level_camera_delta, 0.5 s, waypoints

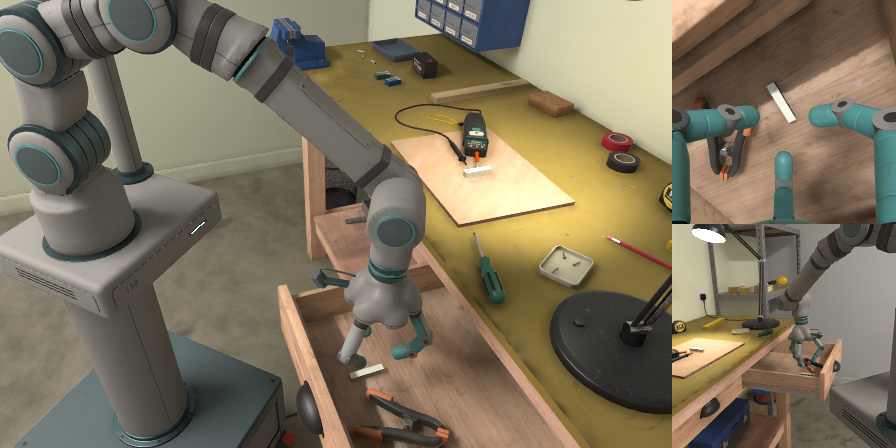R 66 697 552, -7 100 -2, 64 6 76, 58, tips 0 -39 169, 34 20 169, -34 19 169. Camera 765, 0 61 79, 100 0 0

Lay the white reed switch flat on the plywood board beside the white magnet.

R495554494500500500485t500506492i492496492m509496492
